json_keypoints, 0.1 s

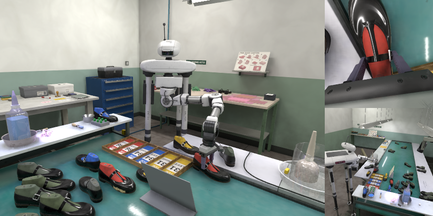R 763 165 747, 0 1 -100, 63 -78 -1, 64. Base. Camera 1774 -180 1326, -97 8 -24, 8 100 2
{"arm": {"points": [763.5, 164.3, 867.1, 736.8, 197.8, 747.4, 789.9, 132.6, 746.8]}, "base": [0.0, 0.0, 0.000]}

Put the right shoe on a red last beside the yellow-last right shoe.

{"arm": {"points": [763.7, 163.2, 895.1, 740.5, 192.1, 775.1, 787.2, 134.6, 775.1]}}
